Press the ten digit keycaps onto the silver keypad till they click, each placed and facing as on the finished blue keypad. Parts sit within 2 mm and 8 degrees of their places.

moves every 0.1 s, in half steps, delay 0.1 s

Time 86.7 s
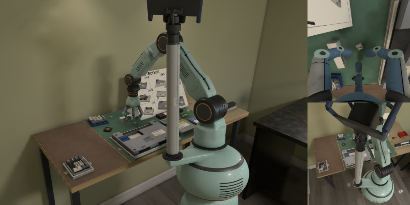C523 R474678611500600500503500400033t500475632i521512633m479512633e522556571

R508534500
R506534500
R503530500
R500524500
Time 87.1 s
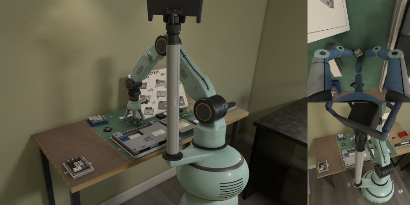C523 R476686611500600500503500400033t500475632i521512633m479512633e520558573

R500514500
R500504500
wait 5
Rt500506501i495497500m505498500
hold
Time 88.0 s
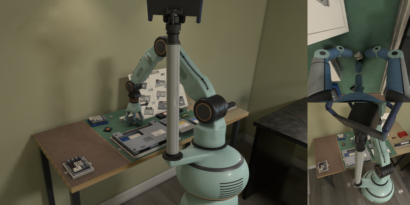C523 R476688611500600500503500400033t500475632i521512633m479512633e519560574

Rt500505500m505497499
Rt500504500i495497500m505497500
Rt500503500i495497500m504497500
Rt500503500i495497500m504497500
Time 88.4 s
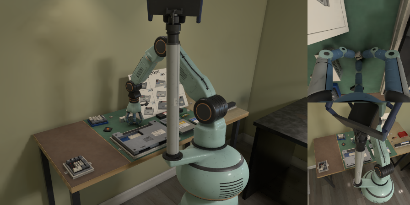C523 R476688611500600500503500400020t500482633i516509633m484509633e519560574

Rt500499500i495497500m501500500
Rt500501499i499499499m502499499
Rt500503497i496497496m505497496
Rt500503498i497498497m504498497
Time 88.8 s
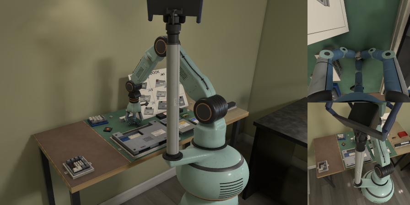C523 R476688611500600500503500400016t500482633i512507634m485508634e519560574

hold
hold
R498484496m504497497
R495464488
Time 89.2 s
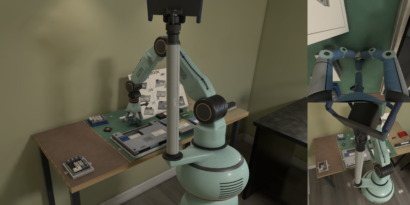C523 R476688611500600500503500400016t500482633i512507633m486508633e519560574

R490450472
R483442456
R476442440500500503500
R468452431502502507500
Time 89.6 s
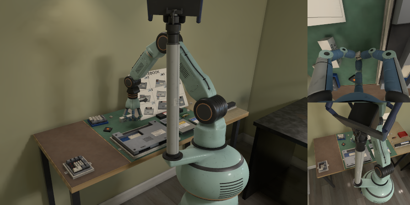C523 R473678606500600501503501400016t500482633i512507633m486508633e522554568

R460466421502506513500
R453480415504510517500
R449490411504510520500
R447492409504510520500
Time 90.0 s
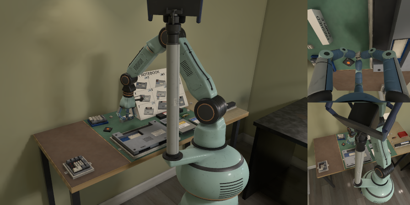C523 R465670589492600504498503400016t500482633i512507633m486508633e523546558

R447492409503510521500
R449492411501510520500t500504498m505496497
R449494411500510518500i496498497
R447496409497510516500m505496496
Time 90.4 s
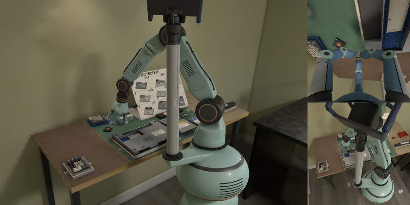C523 R453668569478597508490505401016t500482633i512507633m486508633e522543549

R447498409494510513500t500503498i498499498m504497497
R446500411493510510500i497498498m504496497
R447502412492510506500i498499499
R444504410490510502500
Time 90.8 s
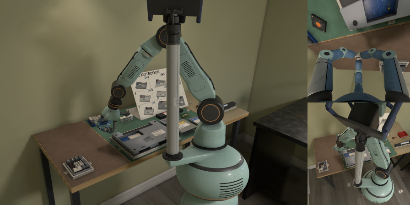C523 R441668549469595507482501402016t500482633i512507632m485508633e518544541

R444506410491508495500
R444506410492508490500
R446510411492510485500t500504498i497498498m505496496
R447512412493510481500
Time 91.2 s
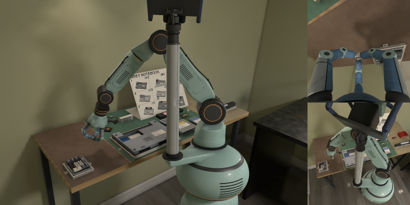C523 R428669529472596504475496403016t500482633i512507633m485508633e508549532

R444512412495510479500
R444512412496510478500
R449516419496510478500
R452522427496510480500
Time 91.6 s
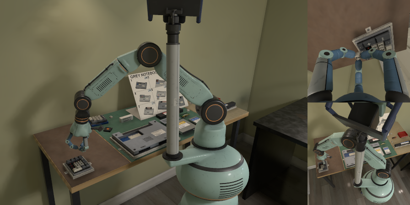C523 R417671510489599502466498406016t500482633i512507633m485508633e495561522

R468524452498506487500
R485524478500502494500
R495514493
hold
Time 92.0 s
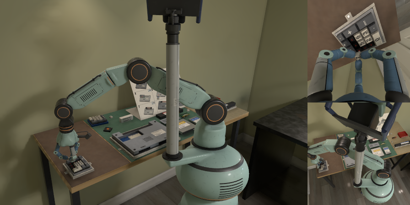C523 R410676499500600501462501408016t500482633i512507633m485508633e486576515

hold
hold
hold
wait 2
R500508500499498499500i498499499
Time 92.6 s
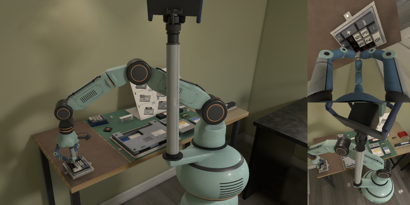C523 R410677498500600500462500408016t500482633i512507633m485508633e486576515

R499516499499496499500
R499518499i499499500m504496497
R500514500t500503498
R500508500
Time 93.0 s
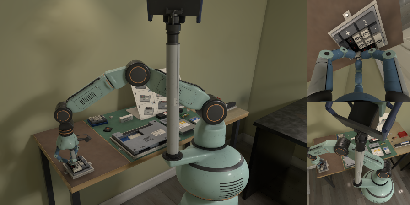C523 R410680498500600500463500407016t500482633i512507633m486508633e485578515

hold
Rm504497497
hold
hold
hold
